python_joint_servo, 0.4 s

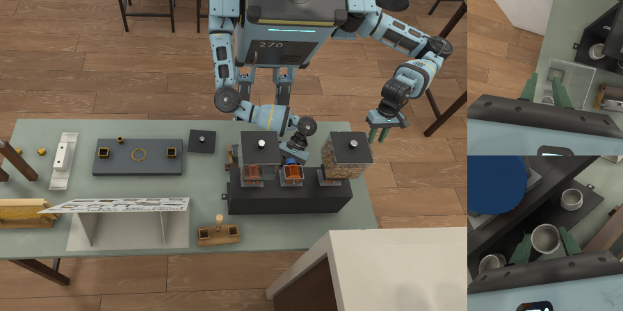R joints 78 0 -77 78 6 -102 97, 572 -14 80, 62 -38 -69, -51 -86 1, 54. L joints 99 66 -74 120 71 -85 55, 487 327 204, 30 3 -95, 5 -100 -1, 31. Torso joints 431. Base. Camera 1146 -321 1210, -50 9 -86, 4 100 8
right.servo_j([1.360, 0.000, -1.346, 1.365, 0.102, -1.789, 1.689])
right.gripper.move(0.054)
left.servo_j([1.728, 1.156, -1.299, 2.088, 1.235, -1.487, 0.967])
left.gripper.move(0.031)
torso.move(0.431)
base.move(0.000, 0.000, 0.000)

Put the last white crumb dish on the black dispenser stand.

right.servo_j([1.361, -0.036, -1.341, 1.298, 0.094, -1.777, 1.703])
right.gripper.move(0.048)
left.servo_j([1.728, 1.156, -1.299, 2.089, 1.235, -1.486, 0.968])
